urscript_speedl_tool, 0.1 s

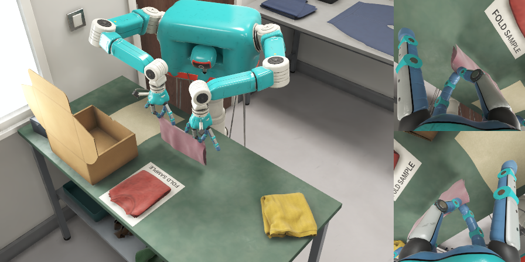R -180 1105 1416, -1 100 0, 69 1 73, 0, tips 0 -4 123, 83 0 119, 0 6 123, -76 0 122. L -15 1105 1261, 0 100 -1, -69 -1 -73, 0, tips 0 4 124, 85 0 117, 0 -7 123, -75 0 122. Base. Camera 1257, -2 64 76, 100 3 0

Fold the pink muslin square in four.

speedl(in_tool([-0.003, 0.021, 0.055, 0.08, -0.02, 0.00]), a=5) # right
rq_move(255) # right
set_thumb([0.000, 0.000, 0.000]) # right
set_index([0.000, 0.000, 0.000]) # right
set_middle([0.000, 0.000, 0.000]) # right
set_ring([0.000, 0.000, 0.000]) # right
speedl(in_tool([0.002, -0.027, 0.050, -0.06, 0.01, 0.00]), a=5) # left
rq_move(255) # left
set_thumb([0.000, 0.000, 0.000]) # left
set_index([0.000, 0.000, 0.000]) # left
set_middle([0.000, 0.000, 0.000]) # left
set_ring([0.000, 0.000, 0.000]) # left
set_base([0.000, 0.000, 0.00])
